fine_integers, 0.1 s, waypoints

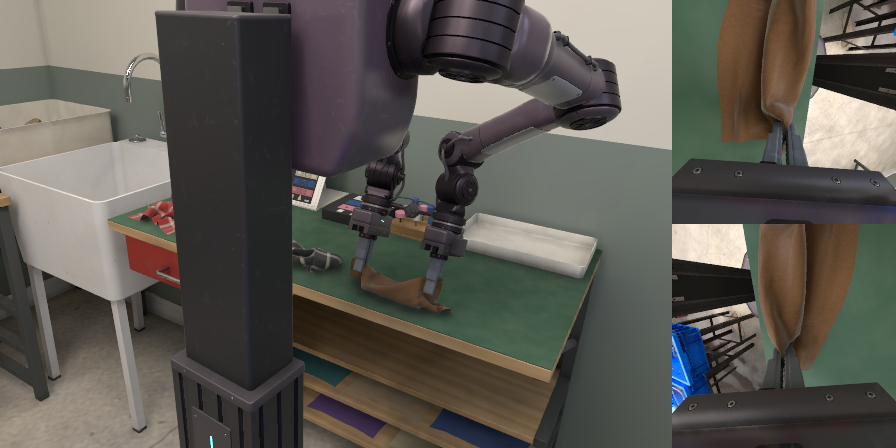R 341 -88 870, -41 -2 -91, 91 4 -41, 3. L 335 77 870, -41 -2 -91, -91 -4 41, 5. Base. Camera -565 -488 1404, 76 53 -38, 58 -81 2
34102,-8830,86978,-19469,-20366,4304,254,33459,7711,87038,20329,-19432,-4137,462,0,0,0

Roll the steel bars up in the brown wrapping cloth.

34035,-8903,86848,-18789,-19657,5357,0,33401,7824,86754,19622,-18735,-5174,647,-45,-88,-3
